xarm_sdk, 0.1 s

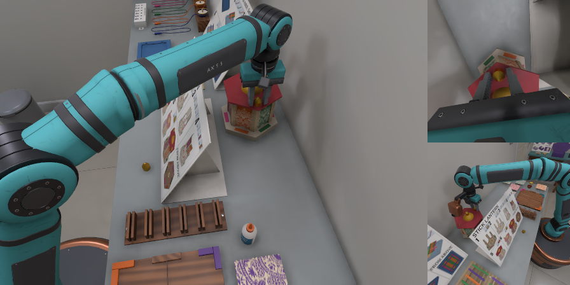R 413 738 165, 0 0 -100, -87 -50 0, 32. Base. Camera 523 168 700, -25 56 -79, 92 39 -2
arm.set_servo_cartesian([412.7, 738.0, 164.8, -179.8, 0.0, -60.0])
arm.set_gripper_position(251)
base.move(0.0, 0.0, 0.0)

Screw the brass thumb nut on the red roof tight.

arm.set_servo_cartesian([412.8, 738.5, 165.2, -179.8, 0.0, -29.0])
base.move(0.0, -0.2, 0.0)
